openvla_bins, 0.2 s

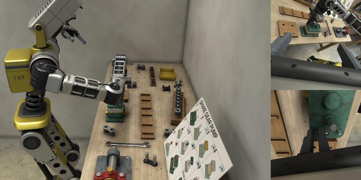R -82 25 1502, -2 88 47, -97 9 -21, 12. L -338 -291 1554, 68 69 -25, -39 5 -92, 110. Base. Camera 826, 2 -88 -47

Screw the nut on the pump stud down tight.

128 128 128 128 128 128 0 128 128 128 128 128 128 255 128 128 128
